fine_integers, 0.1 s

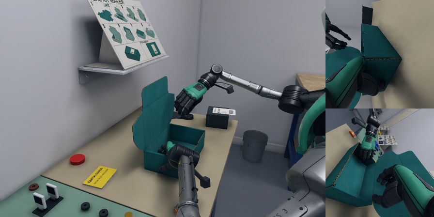R 592 -81 154, 35 30 -89, -18 95 25, 34, tips 15 22 125, 21 72 125, 4 71 126, -13 71 121, -28 74 110. L 522 132 30, 66 14 -74, -28 96 -7, 5, tips 15 -34 124, 21 -54 125, 4 -54 125, -13 -54 122, -28 -55 109. Base. Camera 66 636 521, 63 -69 -37, -74 -68 1
59184,-8092,15437,-1760,27245,4009,3426,1505,2218,12456,2113,7160,12529,379,7129,12561,-1266,7145,12124,-2773,7414,10950,52198,13183,2999,-3745,23747,469,512,1455,-3399,12431,2095,-5374,12476,353,-5447,12471,-1294,-5447,12165,-2831,-5537,10915,0,0,0

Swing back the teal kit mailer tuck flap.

58979,-5753,20390,2471,26932,4897,3469,1490,2276,12455,2104,7191,12524,381,7183,12565,-1264,7152,12121,-2788,7429,10951,52274,13294,2505,-3739,23606,500,0,1590,-4845,11990,2075,-4922,12326,424,-5167,12367,-1230,-5062,11995,-2787,-5369,10860,-4,3,3
